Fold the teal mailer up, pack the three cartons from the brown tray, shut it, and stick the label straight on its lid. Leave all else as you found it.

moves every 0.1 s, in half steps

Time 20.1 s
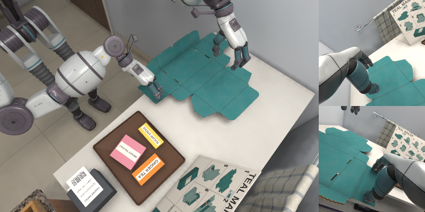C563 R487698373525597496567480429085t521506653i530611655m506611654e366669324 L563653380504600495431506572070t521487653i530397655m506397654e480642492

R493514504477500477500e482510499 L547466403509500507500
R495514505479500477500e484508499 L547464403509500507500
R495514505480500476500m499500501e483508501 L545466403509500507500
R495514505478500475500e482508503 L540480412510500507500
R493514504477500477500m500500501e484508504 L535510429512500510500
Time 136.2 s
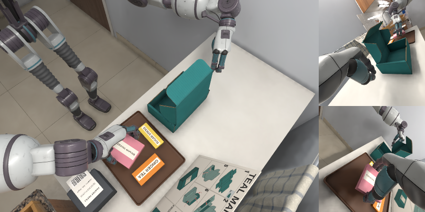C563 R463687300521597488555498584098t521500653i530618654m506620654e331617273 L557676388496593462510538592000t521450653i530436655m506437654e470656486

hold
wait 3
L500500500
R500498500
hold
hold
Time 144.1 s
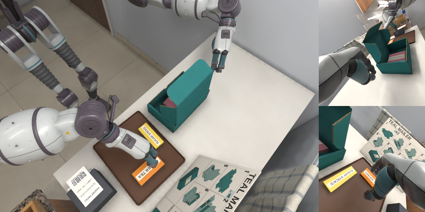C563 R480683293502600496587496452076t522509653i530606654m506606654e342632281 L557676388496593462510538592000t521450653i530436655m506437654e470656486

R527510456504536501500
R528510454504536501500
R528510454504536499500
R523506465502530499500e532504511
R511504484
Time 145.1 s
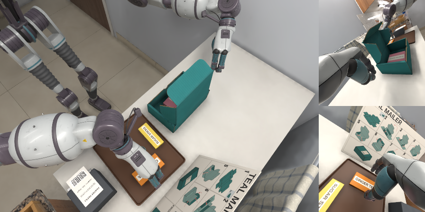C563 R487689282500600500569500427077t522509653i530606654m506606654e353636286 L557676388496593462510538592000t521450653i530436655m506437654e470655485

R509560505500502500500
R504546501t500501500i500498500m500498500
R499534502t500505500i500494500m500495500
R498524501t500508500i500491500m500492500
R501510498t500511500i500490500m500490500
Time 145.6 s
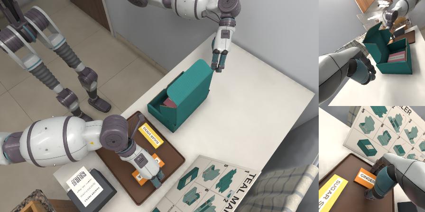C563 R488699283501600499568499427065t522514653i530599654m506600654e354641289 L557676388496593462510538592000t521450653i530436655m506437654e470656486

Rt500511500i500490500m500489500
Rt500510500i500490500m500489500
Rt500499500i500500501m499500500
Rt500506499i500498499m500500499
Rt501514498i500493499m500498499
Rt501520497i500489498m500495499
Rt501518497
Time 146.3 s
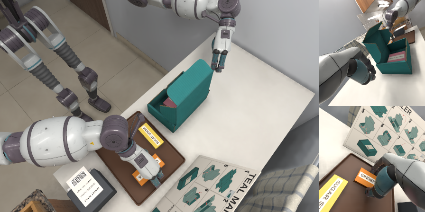C563 R488699283501600499568499427053t521520653i530593655m506594654e354641289 L557676388496593462510538592000t521450653i530436655m506437654e470656486

Rt501520497i500486497m500492498
R500500500
R500480500m500492498
R500458500i499487498e502480486
R501440498
R500442500
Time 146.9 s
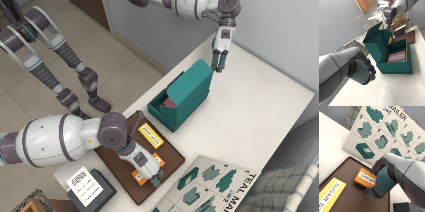C563 R488692282501600499568499427052t521520653i530592655m505593654e354638287 L557676388496593462510538592000t521450653i530436655m506437654e470656486

R499464502
R500486500
hold
hold
hold
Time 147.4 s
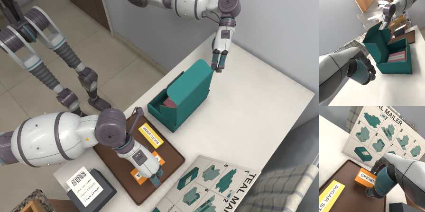C563 R488687282501600499568499427052t521520653i529592655m505593654e354636286 L557676388496593462510538592000t521450653i530436655m506437654e470656486

hold
R498462508
R496430522
R488436557500502500500e504486493
R476474591e505504505
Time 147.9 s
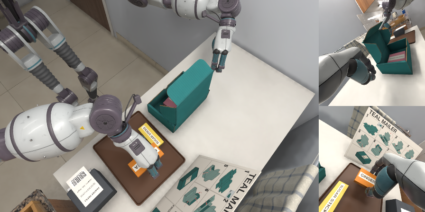C563 R486677291501600499567499426052t521520653i529592655m505593654e354634285 L557676388496593462510538592000t521450653i530436655m506437654e470656486

R472494611499502502500e506520514
R473498617499504502500e511526520
R472504619501504502500e518530524
R476500620501504502500e527530529
R487496619499506502500e543530537
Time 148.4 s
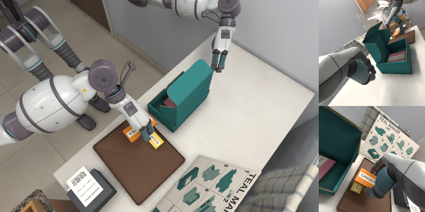C563 R479676321501600499565499424052t521520653i529592655m505593654e358641290 L557676388496593462510538592000t521450653i530436655m506437654e470656486

R499496620499510502500e560532546
R514496618501514502500e577532558
R528494614501514502500e587528567
R547492599499514502500e594520573
R564494581499514502500e596510573
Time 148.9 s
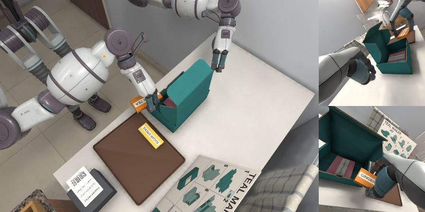C563 R486674349500600499555499417052t521520653i529592655m505593654e377648305 L557676388496593462510538592000t521450653i530436655m506437654e470656486

R582498561500514500500e594498571
R596496544500512500500e591488566
R601498533500512500500e588480565
R601504527498510499500
R584516512499508498500
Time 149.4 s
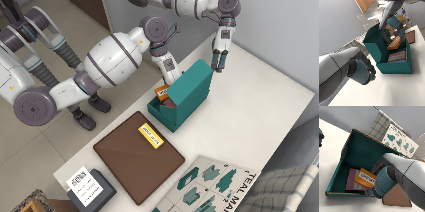C563 R511675359499600499546500411052t521520653i529592655m505593654e401645323 L557676388496593462510538592000t521450653i530436655m506437654e470656486

R563534497
R537552488
R520558487
R507562490e488516505
R504560495e489516503
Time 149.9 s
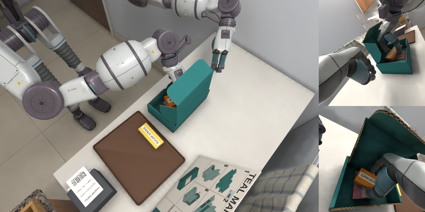C563 R519688357499600499545499411052t521520653i529592655m505593654e404646329 L557676388496593462510538592000t521450653i530436655m506437654e470656486

R501550496e491514504
R501538498e493512504
R500518500
R498508499
hold
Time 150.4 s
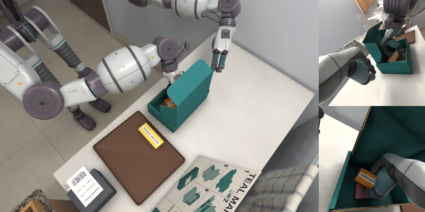C563 R519695356500600499545499411052t521520653i529592655m505593654e403648330 L557676388496593462510538592000t521450653i530436655m506437654e470656486

R498502499500502500500
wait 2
Rt500515498i500490498m501494499
Rt500505500i500497500m500498500
Rt500499500i500501500m500501500
hold
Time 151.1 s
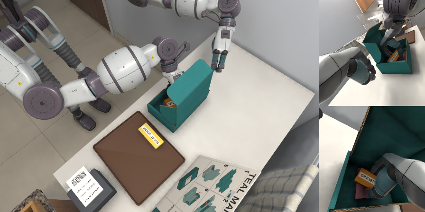C563 R519695356500600499544499410055t521518653i530593655m506594655e403648330 L557676388496593462510538592000t521450653i530436655m506437654e470656486

Ri500501500m500501500
Rt500499500i500501500m500501500
Rt500498500i500503500m500503500
Rt500494500i500509500m500507500
Rt500492500i500511500m500507500
Ri500510500
hold
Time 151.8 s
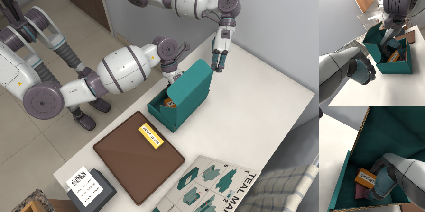C563 R519695356500600499544499410072t521511653i530605655m505602655e403648330 L557676388496593462510538592000t521450653i530436655m506437654e470656486

hold
Rt501499500i500498500
Rt500502500
R500500500t500505500i500499500
Rt500511500i500497500m500498500
R501498498t501515499i500493500m500496499
R501486498t501513499i500492500
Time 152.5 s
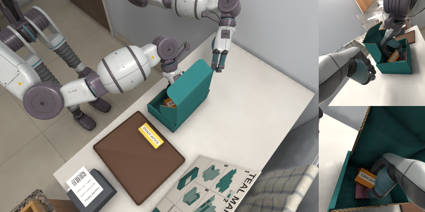C563 R519695356500600499544499410061t522520653i530602655m506600654e403648330 L557676388496593462510538592000t521450653i530436655m506437654e470656486

R500472500t500493500i500501500m500502500
R499448504t499488501m500504501
R491432508500498500500t499493501i500499500m500499501
R473432521500492500500t500501500e498484479
R450448536499484502500t500504500e484494470
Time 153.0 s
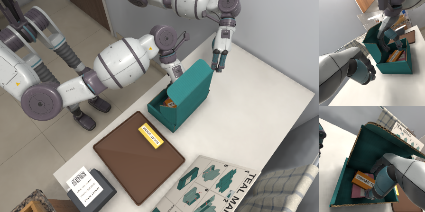C563 R516681358501600499546499411065t521515654i530600655m506600655e403645327 L557676388496593462510538592000t521450653i530436655m506437654e470656486

R438464543499474502500e471504465
R432476541501468502500m500499500e460510459
R432482528501464502500e451506453
R435486510502462501500e443500444
R438492484502462501500e434494433
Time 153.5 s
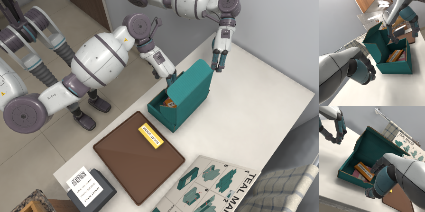C563 R499674367501600499570498428061t521517654i530599655m506598655e392646316 L557676388496592462510538592000t521450653i530436655m506437654e470656486

R440496462501462502500e424490424
R443498444501462502500e413484419
R446498435502462501500e405476419
R445500430502462501500e400470421
R445500430504462501500e398466427
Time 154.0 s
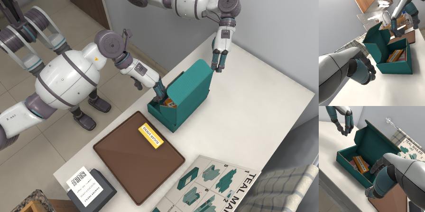C563 R484673353501600498590498456061t521517654i530599655m506598655e370641295 L557676388496593462510538592000t521450653i530436655m506437654e470656486

R445500430504462501500e398462433
R448500429502462501500e399458438
R448500429502462501500e400454444
R448500429502462501500e402450449
R446498428502462501500e404446456
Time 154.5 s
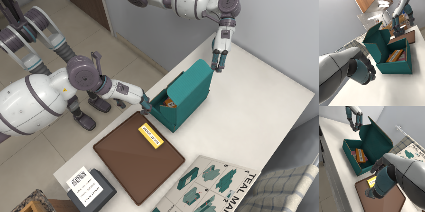C563 R470673335501600499599499490061t521517654i530599655m506598655e344630280 L557676388496592462510538592000t521450653i530436655m506437654e470656486

R447500431502462501500e411446462
R458502436502464501500e429450471
R475508443504464501500
R504514456504462501500
R530520467502462501500
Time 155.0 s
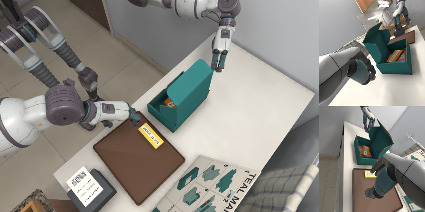C563 R462674320501600500597499524061t521517654i530599655m506598655e330619274 L557676388496593462510538592000t521450653i530436655m506437654e470656486

R556526481502462501500
R570528487502464501500
R576530490500464500500
R575530492501462498500
R573530492501462498500
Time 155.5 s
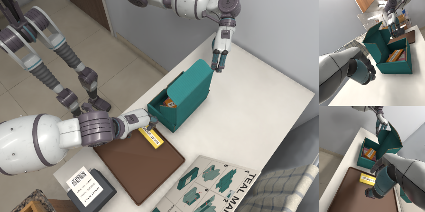C563 R479682316500600501583499556061t521517654i530599655m506598655e349622277 L557676388496593462510538592000t521450653i530436655m506437654e470656486

R569528491498466499500e588510527
R545518494498480499500e557502518
hold
hold
hold
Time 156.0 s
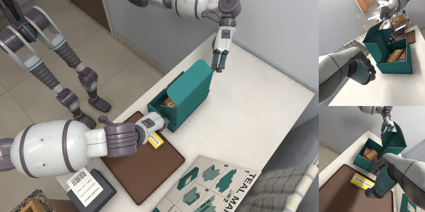C563 R489685315500600501573499568061t521517654i530599655m506598655e361624281 L557676388496593462510538592000t521450653i530436655m506437654e470655485

R498502499500500500500
hold
R494514507
R481536515
R476550518
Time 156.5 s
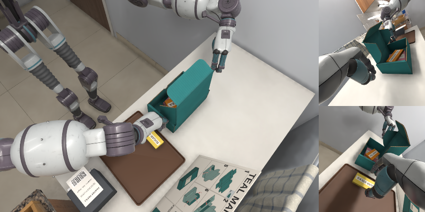C563 R487689317500600501573499568061t521517654i530599655m506598655e359625282 L557676388496593462510538592000t521450653i530436655m506437654e470656486

R482546512
R487532502
R486518490
R484510485
R482508484
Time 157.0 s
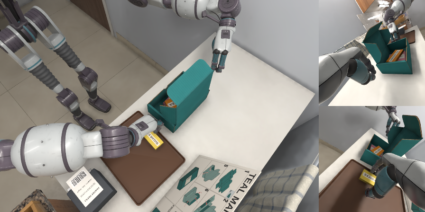C563 R483696316501600500573499568061t521517654i530599655m506599655e355629282 L557676388496593462510538592000t521450653i530436655m506437654e470655486

R487512488t500503500i500496500m500496500
R493518494t500507500i500493500m500492500
R499520498t500509500i500490500m500489500
Rt500511500i500501500m500501501
Rt500511500m500505501
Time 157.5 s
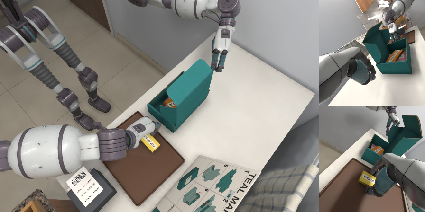C563 R481698315501600501573498568045t521526654i529592655m505591654e353630282 L557676389496593462510538592000t521450653i530436655m506437654e470656486

R501506498t500500499i500497500m500499500
Rt500504498i500490499m500493499
Rt500504498i500489499
Rt501507499i500493499
Rt501509498
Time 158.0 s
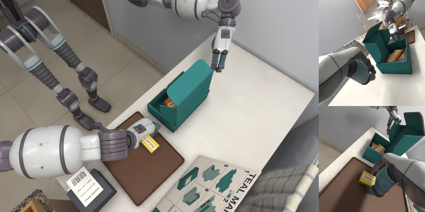C563 R481699315500600500573499568041t521528653i530589655m505590654e354630282 L557676388496593462510538592000t521450653i530436655m506437654e470656486

R500490500t501511498i500494499m500497499
R500470500t501512498i500493499e499482489
R502448501t501512498i500492499m500496499
R502436501
R499450502t501514497i500490498m501495499
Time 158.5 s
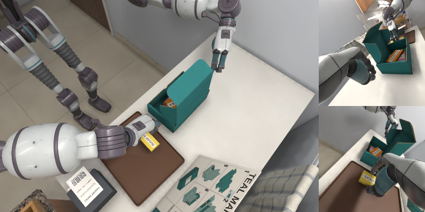C563 R481690315501600500573499568041t522529653i530589655m505590654e354625280 L557676388496593462510538592000t521450653i530436655m506437654e470656486

R500474500t501515497m501494499
Rt501516497i500489498
R501502498t502517497i500489498
Rt502518496i500488497m500494498
hold
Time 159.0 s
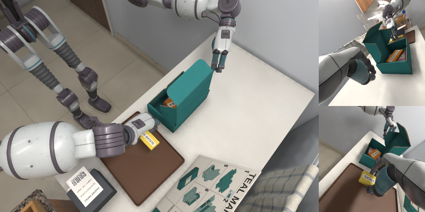C563 R481687315500600501573499568040t522529653i530589655m506590655e353624279 L557676388496593462510538592000t521450653i530436655m506437654e470656486

R499494502
R498462508500502500500
R493430519500506500500
R483432551500518500500e480472484
R472462583500528500500e476484489
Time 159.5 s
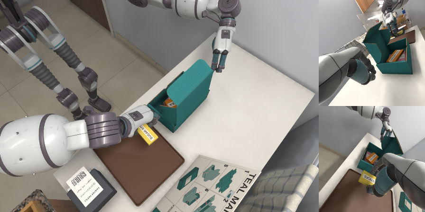C563 R479676320501600500577499563040t522529653i530588654m506590654e351620277 L557676388496593462510538592000t521450653i530436655m506437654e470656485

R475484593500534500500
R490490585500536500500
R512496568500538500500
R531500551500538500500
R540502541500536500500
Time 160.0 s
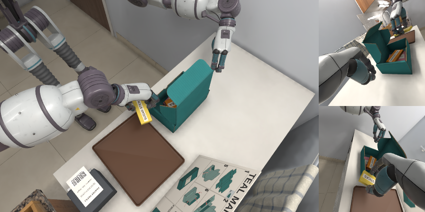C563 R479674340500600500594500535040t522529653i530588654m506589654e353623279 L557676388496593462510538592000t521450653i530436655m506437654e470655486

R543504539500536500500
R543504537500538500500
R546504536501538498500
R548502537499538498500e560526538
R550502537498538499500
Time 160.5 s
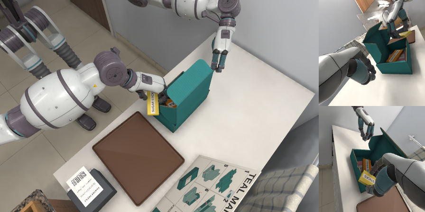C563 R491674349501600501600499501040t522529653i530588654m506589654e367631288 L557676388496593462510538592000t521450653i530436655m506437654e470656486

R556500537498538499500
R564500537498538499500
R572498537498536501500
R576500534498536501500
R573504527498532499500e580504562
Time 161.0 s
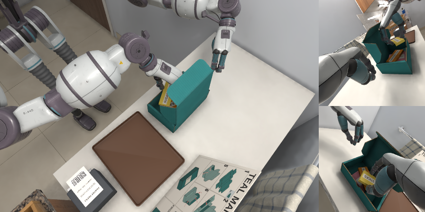C563 R508674359500600501594500467040t522529653i530588654m506589654e388637303 L557676388496593462510538592000t521450653i530436655m506437654e470656486

R566516517498526499500e564500554
R550532500496516499500
R531550488
R515560485
R507560490
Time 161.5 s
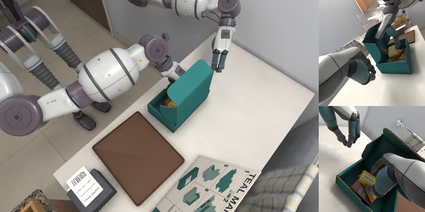C563 R520683359501600500589499455040t522529653i530588654m506589654e396639313 L557676388496593462510538592000t521450653i530436655m506437654e470656486

R502548494500500500500
R498538499
R500520500e498502499
hold
hold
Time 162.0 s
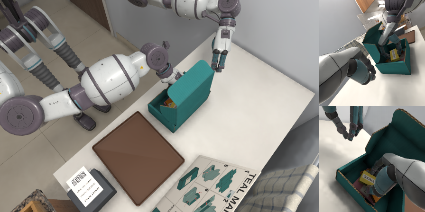C563 R520691359501600499589499455040t522529653i530588654m506589654e395641314 L557676388496593462510538592000t521450653i530436655m506437654e470656486

hold
Re495514509
Re488536526
Re485552539
Re483556545
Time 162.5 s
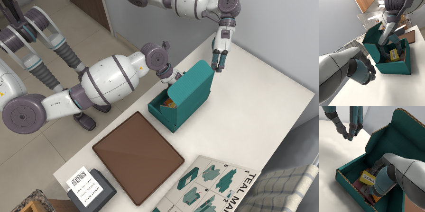C563 R520691359501600500589499455040t522529653i530588654m506589654e393648318 L557676388496593462510538592000t521450653i530436655m506437654e470656486

Re484556549
Re485554554
Re486550556
Re491540547
hold
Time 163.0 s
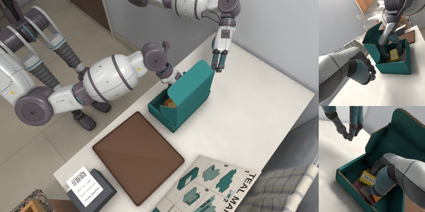C563 R520691359501600500589499455040t522529653i530588654m506589654e390660331 L557676388496593462510538592000t521450653i530436655m506437654e470656486

hold
hold
hold
hold
Rt502515497i499490498m500495499
R502502501t501506499i500496499m500498500
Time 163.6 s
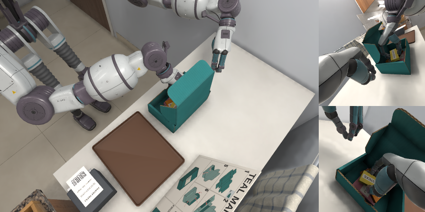C563 R520691359501600499589499455040t522529653i530588654m506589654e390661332 L557676388496593462510538592000t521450653i530436655m506437654e470656486

R502502501500502500500t500499500i501500500m500501500
R502502501i500501500
R502502501i500501500m500501500
R502498501500502500500t500500499i500501500m500501500
R502490501t500498500i500502500m500503500
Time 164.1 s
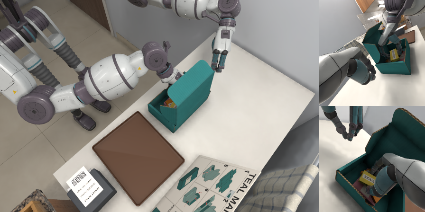C563 R521691359501600499589499454044t522526653i530590654m506591654e390661332 L557676388496593462510538592000t521450653i530436655m506437654e470656486

R500476500t500493500i500506500m500507500
R497454503m500508500
R486438506500502500500t499502500i500498500m500499500 L498496499m500499500
R458446502499506498500t500506500 L493478494504494501500t501504500i500496500m500493500
R427464492495510495500 L487456486506486502500t501514501i500485501m500484501
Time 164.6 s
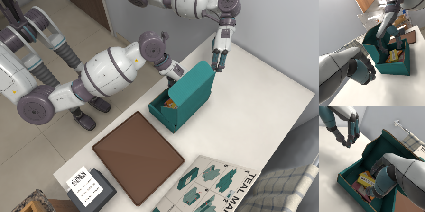C563 R517679360502600499588497452048t521524653i530592654m506594654e390660331 L557674388496593463508537592000t521451653i530435654m506435654e470656486

R407478477494512492500t500504500i500496500m500496500 L481434480508478502500t501521501i500479501m500483500
R402482466495514490500t500503500i500496500m500496500e420524460 L477424477510476503500i500481500m500484500
R408488459495510490500i500496500m500496500e415518455 L479420477510476503500m500489500
R419494456494502492500t500503500i500496500m500496500e416512453 L479420477508476502500
R436502455494490492500i500496500m500496500e415502449 L479424477507474504500
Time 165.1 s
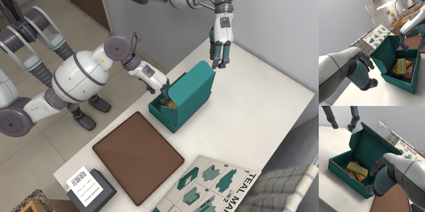C563 R494675351512599493583486445037t522529653i530586654m506588654e369666321 L551655383501596471488529595039t522472653i530412655m506413654e471654489

R449506452496478493500t500503500i500496500m500496500 L480424476507474504500
R460508449498470493500t500503500i500496500m500496500 L478428475510476503500
R465510446498466493500t499503500i500496500m500496500 L476440474510476503500
R470512446498464491500t499503500i500496500m500496500 L476452474510476503500
R476514447498464491500t500504500i500496500m500496500 L477462473508476502500
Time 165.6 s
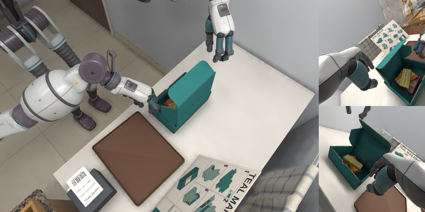C563 R483677338521598493593478469027t521533653i530579654m506581654e346661305 L546638376504598479465521591040t522472654i530412655m506412654e475650486

R488514447500464492500t500504500i500496500m500496500e435452438 L475470470508476502500
R505518445500464492500t500504500i500495500m500496500e452448443 L476478468509476505500
R525520443502464492500t500504500i500495500m500496500 L478486462509476505500
R541524443503462490500t500504500i500495500m500496500 L478492454508478502500
R551526444505462491500t500504500i500495500m500496500 L478500448508480502500
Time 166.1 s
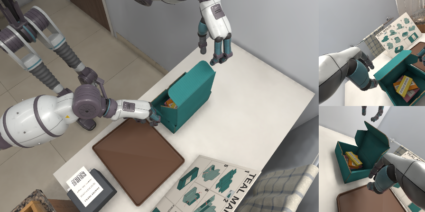C563 R487681325528596500596472501014t522540653i530572655m506575654e337648291 L539633367504599487445513583040t522472654i530412655m506412654e477648476

R554526443505464491500t500504500i500495500m500496500 L481504444508480502500
R553522445502468492500t500504500i500495500m500496500 L481504443508482502500
R548522447502470492500t500504500i500495500m500496500 L482508447508482502500
R548520449502470492500t500504500m500496500 L483506449506482502500
R548520449502470492500t500504500m500496500 L483506451506484502500
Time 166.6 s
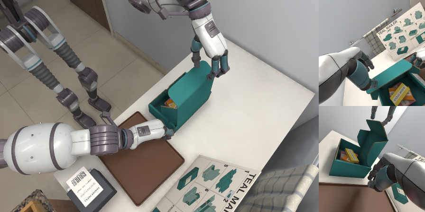C563 R500687311533594511589466529001t522546653i530565655m506569654e347636284 L534635354503600495431506572040t522472654i530412655m506412654e477647462

R543516458502474492500t500504500m500496500 L484504456506486500500
R526510476503484497500t500504500 L491502474
Rt500501499i499498499m499500500
Rt500507498i499495498m500499499
R498498501498502499500t501512496i499492497m500497498
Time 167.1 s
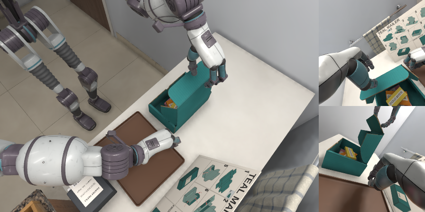C563 R505689306533593516584463540000t521549653i530564654m506565654e355638287 L532635348503600498427504568040t522472654i530412655m506412654e477646455

Rt500504499i500497499m500499500
R501502498t501501500i500498499
Ri500497499m500501501
hold
hold
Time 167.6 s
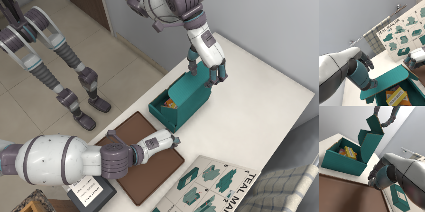C563 R505690306534593516584463539000t521549653i530564655m506564654e355638287 L532635348503600498427504568040t522472654i530412655m506412654e477646455

R502500501
hold
hold
hold
R490478514501500496500 L497514503
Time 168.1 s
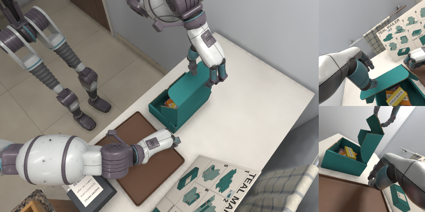C563 R506689306534593516584463539000t521549653i530564655m506564654e355638287 L532635348503600498427504568040t522472654i530412655m506412654e477646455

R482458528502502494500e472484482 L492526506
R477448535504502495500 L484532512501500502500
R477448535504502495500 L479528515
R479452536504502495500 L477532521501502502500
R480452534504502495500 L475536522503502503500
